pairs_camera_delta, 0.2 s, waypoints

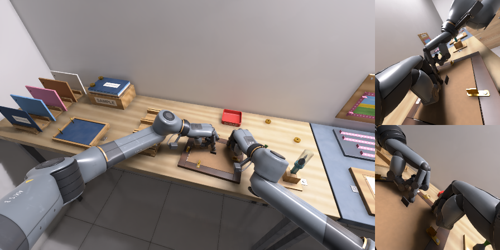R 173 76 713, -20 31 93, -11 -95 30, 0, tips 24 44 81, 24 47 124, 6 43 75, -13 41 67. L 100 88 711, 44 68 59, -89 42 18, 0, tips 23 -43 81, 24 -49 124, 6 -44 75, -13 -40 67. Base. Head 0 45. Camera 1436, 0 -71 -70

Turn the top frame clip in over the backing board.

R: position x=+0 y=-2 z=+3 rotation rx=-0.2 ry=+0.2 rz=+0.0 thumb thumb_x=+0 thumb_y=+0 thumb_z=+0 index index_x=-1 index_y=-8 index_z=-3 middle middle_x=+0 middle_y=+0 middle_z=+0 ring ring_x=+0 ring_y=+0 ring_z=+0 | L: position x=+1 y=+11 z=+11 rotation rx=-0.1 ry=-0.8 rz=+0.8 thumb thumb_x=+0 thumb_y=-1 thumb_z=+0 index index_x=+0 index_y=-3 index_z=+0 middle middle_x=+0 middle_y=+0 middle_z=+0 ring ring_x=+0 ring_y=+0 ring_z=+0 | base forward=+0 left=+0 turn_left=+0.0 | head pan=+0.1 tilt=+0.0
